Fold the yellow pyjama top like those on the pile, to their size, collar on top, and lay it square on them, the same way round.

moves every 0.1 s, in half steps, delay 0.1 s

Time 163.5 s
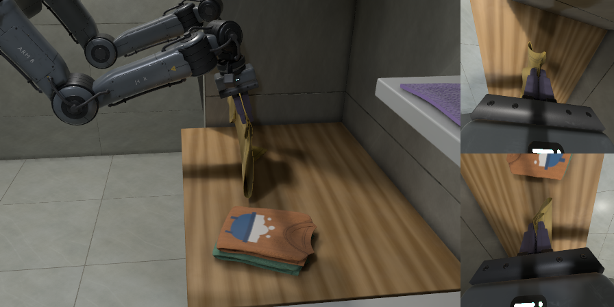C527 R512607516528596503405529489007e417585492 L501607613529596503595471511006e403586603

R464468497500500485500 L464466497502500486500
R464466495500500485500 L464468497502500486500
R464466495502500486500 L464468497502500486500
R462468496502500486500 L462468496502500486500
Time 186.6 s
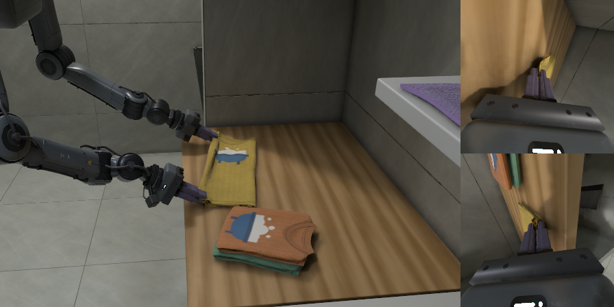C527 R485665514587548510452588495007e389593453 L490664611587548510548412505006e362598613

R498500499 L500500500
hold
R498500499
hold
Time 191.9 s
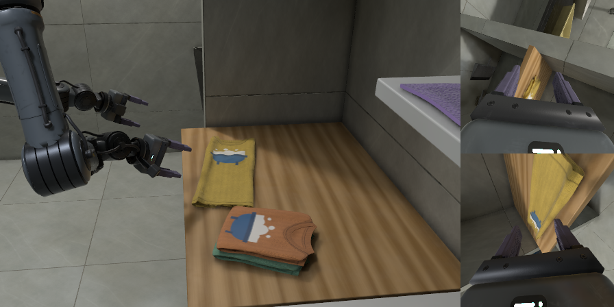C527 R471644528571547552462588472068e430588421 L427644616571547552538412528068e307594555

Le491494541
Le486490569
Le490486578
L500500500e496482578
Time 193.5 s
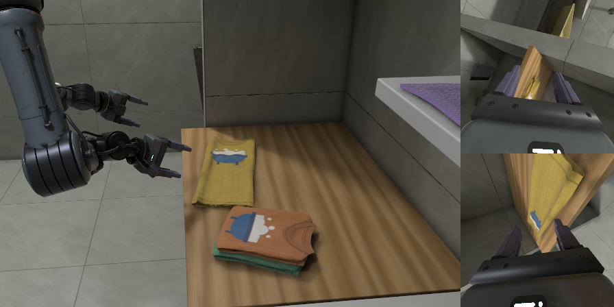C527 R471644528571547552462588472068e430588421 L427644616571547552538412528068e315578606

Le536474536
Le537474533
Le539474531
Le540474529
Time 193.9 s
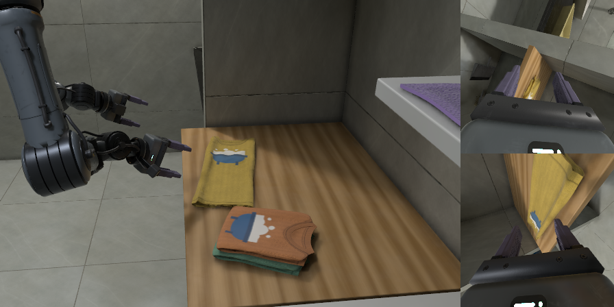C527 R471644528571547552463588472068e430588421 L427644616571547553538412528068e323572614

Le543474526
Le543474524
Le546474521
Le549472519
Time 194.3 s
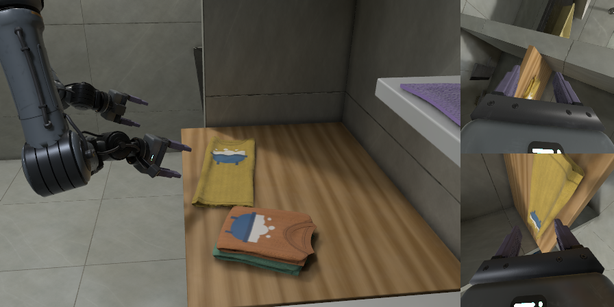C527 R471644528571547552462588472068e430588421 L427644616571547552538412528068e332566620

L500500500e550472515
Le548474513
R503498503498498501500 L505500497498500501500e537478510
R507496506495496503500 L508498494496498501500e521486506
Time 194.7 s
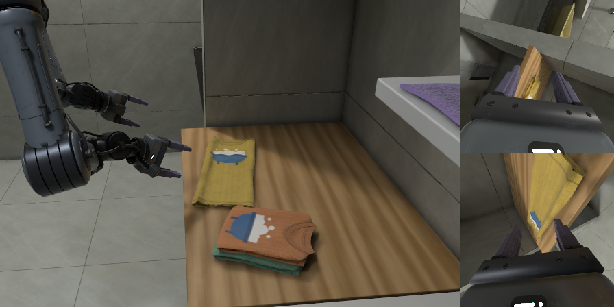C527 R471644528571547552462588472068e430588421 L427644615571547552538412528068e343560623

R513494507495496503500 L513496489493496502500e512492503
R516494510493494504500 L519494484491494504500
R519492515488490505500 L524490479487494503500
R522490518485488509500 L528490474485492502500
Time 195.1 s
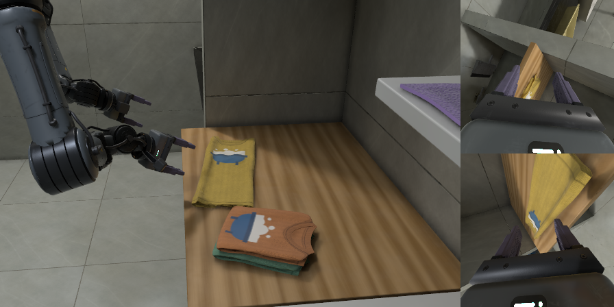C527 R474643531567552553461585465068e433587421 L431643613568552552538414535068e346558624

R527488522485488510500 L532488471482490504500
R531486525483486510500 L538486467478490505500
R533486525480484511500 L540484467478490506500
R533486525480484511500 L540486465478488506500
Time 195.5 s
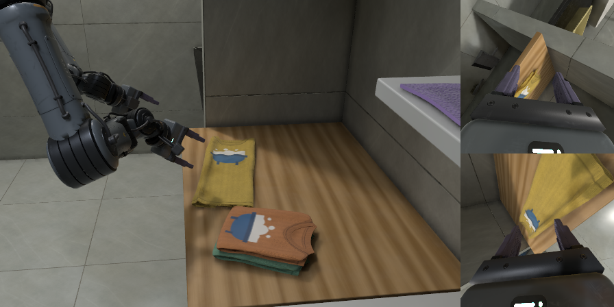C527 R480640536558563552460577451068e442584422 L438640606563561548537422550068e346558624

R533484523480484511500 L541486463476488504500
R533484525480484511500 L541484463476488506500
R533486525480482511500 L540484465478490506500
R531486523480482513500 L541484463478490505500
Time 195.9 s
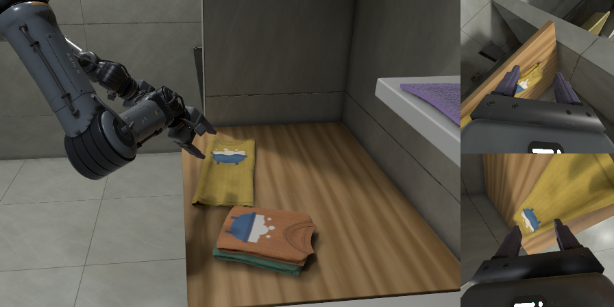C527 R488637541546575547461565435068e448582426 L448637598556571542534434566068e344565620

R531486523478484513500 L541484463478488505500
R531486523478484511500 L543482464478488506500
R531484523480482511500 L542482466478488506500
R532486521480482513500 L541482463478488505500
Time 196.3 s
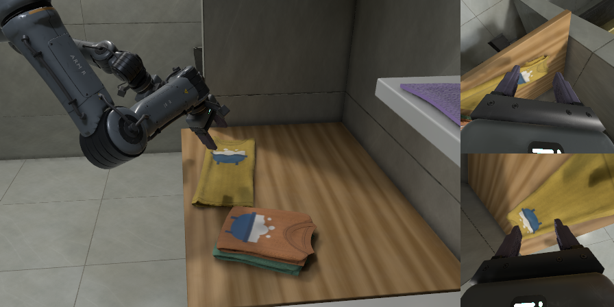C527 R495633547534585540465551422068e450585440 L457633590549580534530448580068e346578607

R531486523478484513500 L541482463478488505500
R531484525478484511500 L542482466478488505500
R533482523478484511500 L542482466478488505500
R534482521478484511500 L541484461478488505500
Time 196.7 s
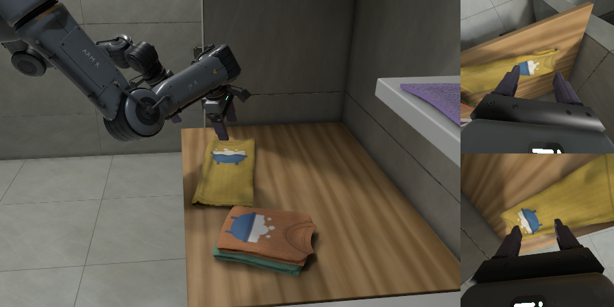C527 R503629552520594528472533410068e458580466 L467629581543588522523466591068e357589584

R533482523480484511500 L541482461478488505500
R531482523480484511500 L541482463478490505500
R532482521480484511500 L540482465478490505500
R532484521481484509500 L540482465480488505500
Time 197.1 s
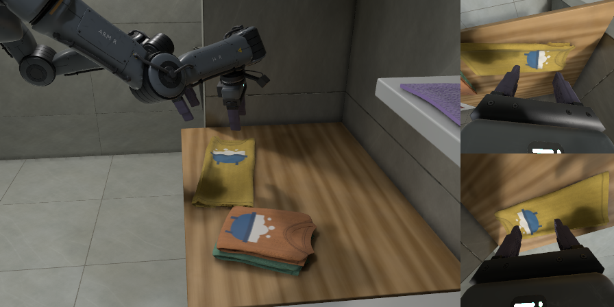C527 R510626557511598517481519404068e465570480 L475626574539591512517481597068e366589573

R528486518483486508500 L535484468482490506500
R524488512485490509500 L530486473484492504500
R520490511488492507500 L525490478487492503500
R516490510490494506500 L519492482489494501500
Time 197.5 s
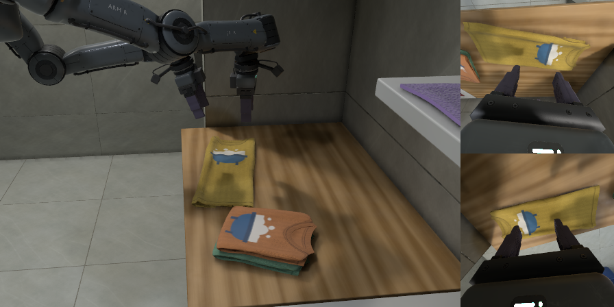C527 R516622561503600505489506401068e471552494 L483622567535594502510494599068e376586563

R511494505493496504500 L514492487491496502500
R508498502496496501500 L509496490
R504500501496498499500 L503498495498498499500
hold
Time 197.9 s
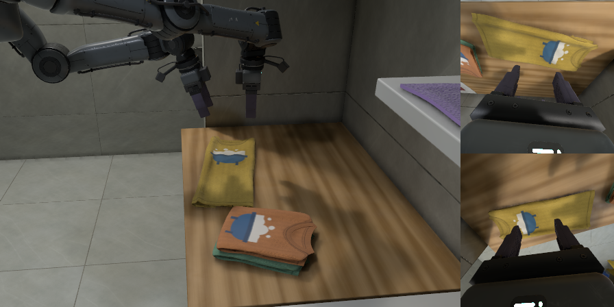C527 R518621562500600500493501400068e471541502 L486621564534594498507500600068e380584560

R499500502500500500500
hold
hold
hold
R500508500e501512498 L500508500e505502505
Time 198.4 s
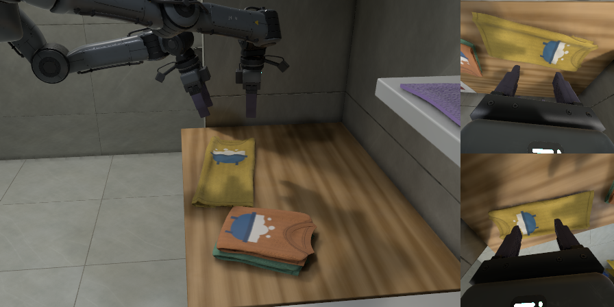C527 R518621562500600500493500400068e471540503 L486621564534594498507500600068e380584560

R501520498e501524498 L502520501e505516505
R498534499e501534498 L500532500e502532501
R500542500e500540500 L499542498e500540500
R500552500e498544499 L500552500e499542504
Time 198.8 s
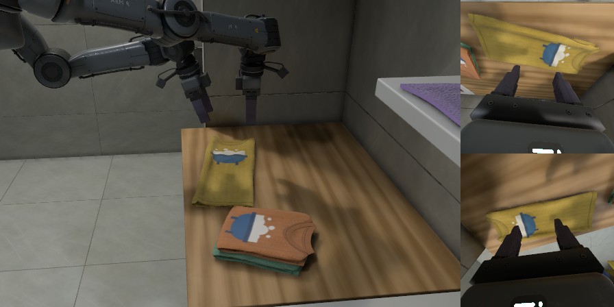C527 R518627562500600500493500400068e471544503 L486627564534594498507500600068e381588561

R499550502e498544499 L501550502e499540504
R499542502e500540500 L500542500e500538500
R500534500e500536500 L501534498e501538498
R502536499e500538500 L500536500e501538498
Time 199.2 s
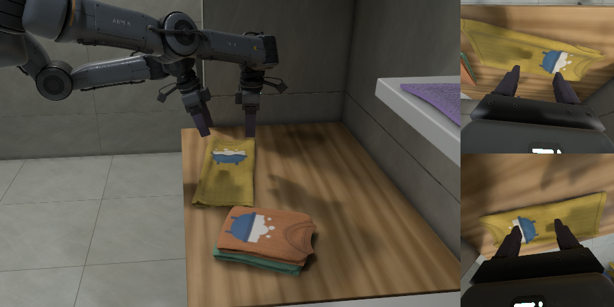C527 R518637562500600500493500400068e471554503 L486637564534594498507500600068e380597561

R502538501e500538500 L500538500e502538501
R498538499e500538500 L500538500e502538501
R500538500e500540500 L500538500e501540498
R502540501e500540500 L500538500e501540498
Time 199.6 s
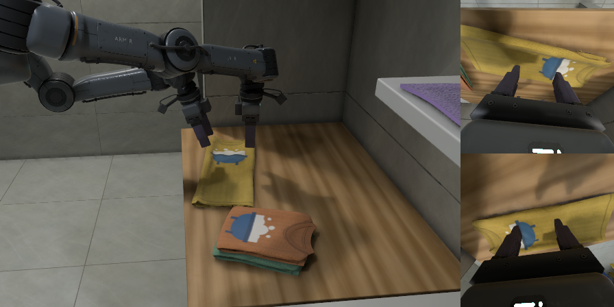C527 R518646562500600500493500400068e471563503 L486646564534594498507500600068e380605561

R500540500e500540500 L500538500e501540498
R498538499e500540500 L500538500e502540499
R500532500e502538499 L500534500e503540497
R502520501e502530499 L500520500e503532495
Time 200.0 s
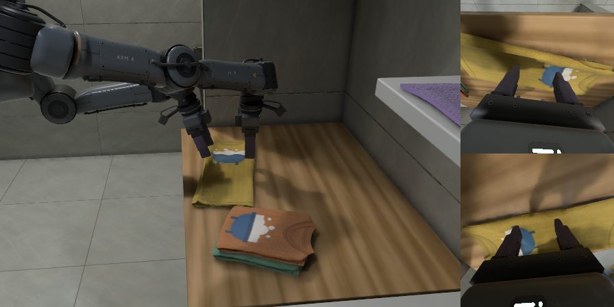C527 R518654562500600500493500400068e471572503 L486654564534594498507500600068e380614561

hold
L500502500
hold
hold
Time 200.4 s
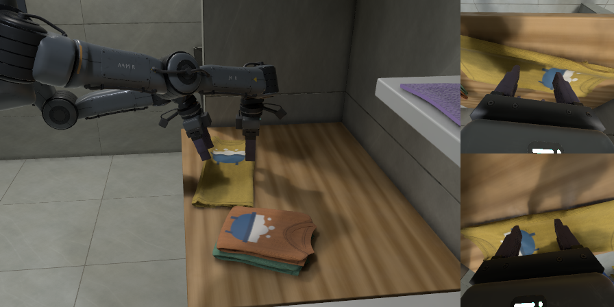C527 R518656562500600500493500400068e471575502 L486656564534594498507500600068e381619560

hold
R498504499 L500504500499500502500
R500506500 L500506500501500504500
R500510500 L500508500501500504500
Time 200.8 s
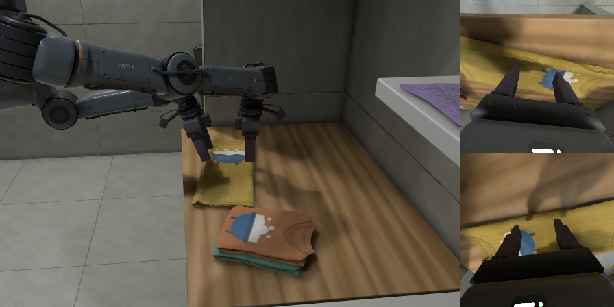C527 R518656562500600500493500400068e471576502 L486656564533594497507500600068e381618561

R500514500 L502512501501500504500
R500516500 L500516500500500506500
R500516500 L500516500500500508500
R500518500 L500516500500500506500
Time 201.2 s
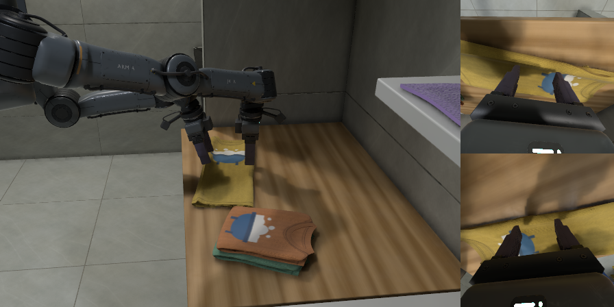C527 R518659562500600500493500400068e470576503 L486659564529596498507500600068e382617561

R500520500e497512497 L500516500500500506500
R500518500e498516493 L498518499500500508500
R500518500e497514495 L500516500500500506500
R500518500e496510499 L500516500500500506500
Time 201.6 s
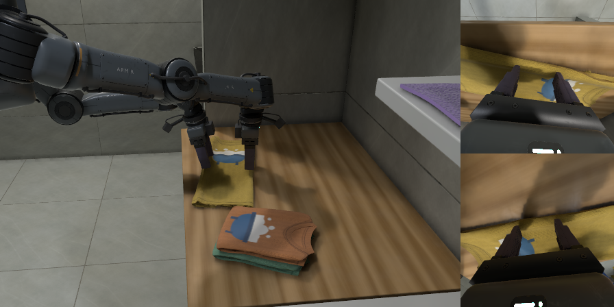C527 R518663562500600500493500400068e470579502 L485663564524597498507500600068e385615562

R500518500e496508499 L500516500502500507500
R500516500e496510499 L500516500500502506500
R501514498e497512497 L500514500500502506500
R500512500e497512495 L500510500501500504500
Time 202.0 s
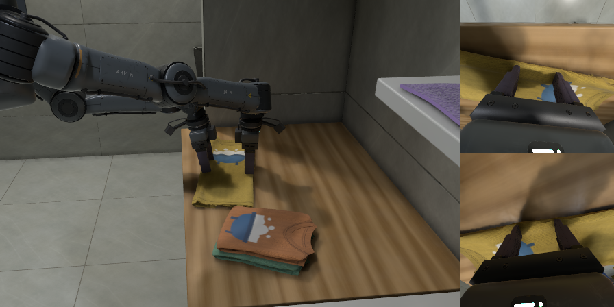C527 R518667562500600500493500400068e469581502 L485667564519598498508500600068e387613562

R500508500e497512495 L500506500
Re499506498 L500506500499500502500
hold
hold
